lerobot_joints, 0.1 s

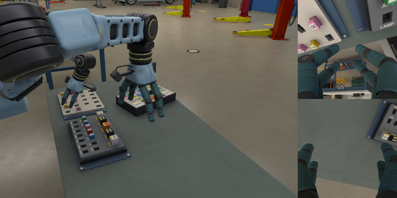R joints 26 121 -18 123 -61 84 110, 332 -397 274, 0 0 -100, 0 100 0, 112, tips 19 -66 131, 19 66 131, -19 66 131, -19 -66 131. L joints 93 25 -111 105 -76 91 -54, 335 115 82, -34 29 -89, -65 -76 0, 26, tips 19 21 131, 19 -21 131, -19 -21 131, -19 22 131. Torso joints 710. Base. Camera -57 -840 599, 61 64 -46, 73 -68 2
{"right_j1.pos": 26.0, "right_j2.pos": 121.0, "right_j3.pos": -18.1, "right_j4.pos": 123.3, "right_j5.pos": -60.8, "right_j6.pos": 83.9, "right_j7.pos": 109.8, "right_grip.pos": 100, "right_thumb_x.pos": 18.6, "right_thumb_y.pos": -65.8, "right_thumb_z.pos": 131.2, "right_index_x.pos": 18.6, "right_index_y.pos": 65.7, "right_index_z.pos": 131.2, "right_middle_x.pos": -18.6, "right_middle_y.pos": 65.7, "right_middle_z.pos": 131.2, "right_ring_x.pos": -18.6, "right_ring_y.pos": -65.7, "right_ring_z.pos": 131.2, "left_j1.pos": 92.8, "left_j2.pos": 24.9, "left_j3.pos": -111.1, "left_j4.pos": 104.5, "left_j5.pos": -76.0, "left_j6.pos": 91.3, "left_j7.pos": -53.7, "left_grip.pos": 23, "left_thumb_x.pos": 18.5, "left_thumb_y.pos": 21.1, "left_thumb_z.pos": 130.7, "left_index_x.pos": 18.6, "left_index_y.pos": -21.2, "left_index_z.pos": 130.9, "left_middle_x.pos": -18.6, "left_middle_y.pos": -21.4, "left_middle_z.pos": 131.1, "left_ring_x.pos": -18.6, "left_ring_y.pos": 21.7, "left_ring_z.pos": 130.8, "t1.pos": 710.5, "forward.pos": 0.0, "left.pos": 0.0, "turn_left.pos": 0.0}

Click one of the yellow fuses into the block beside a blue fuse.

{"right_j1.pos": 25.9, "right_j2.pos": 121.0, "right_j3.pos": -18.1, "right_j4.pos": 123.3, "right_j5.pos": -60.8, "right_j6.pos": 83.9, "right_j7.pos": 109.8, "right_grip.pos": 100, "right_thumb_x.pos": 18.6, "right_thumb_y.pos": -65.8, "right_thumb_z.pos": 131.2, "right_index_x.pos": 18.6, "right_index_y.pos": 65.7, "right_index_z.pos": 131.2, "right_middle_x.pos": -18.6, "right_middle_y.pos": 65.7, "right_middle_z.pos": 131.2, "right_ring_x.pos": -18.6, "right_ring_y.pos": -65.7, "right_ring_z.pos": 131.2, "left_j1.pos": 94.3, "left_j2.pos": 27.8, "left_j3.pos": -113.0, "left_j4.pos": 108.4, "left_j5.pos": -81.0, "left_j6.pos": 93.0, "left_j7.pos": -64.7, "left_grip.pos": 23, "left_thumb_x.pos": 18.5, "left_thumb_y.pos": 20.7, "left_thumb_z.pos": 130.8, "left_index_x.pos": 18.6, "left_index_y.pos": -21.3, "left_index_z.pos": 130.9, "left_middle_x.pos": -18.6, "left_middle_y.pos": -21.7, "left_middle_z.pos": 131.2, "left_ring_x.pos": -18.6, "left_ring_y.pos": 20.9, "left_ring_z.pos": 131.0, "t1.pos": 710.5, "forward.pos": 0.1, "left.pos": -0.1, "turn_left.pos": 0.0}
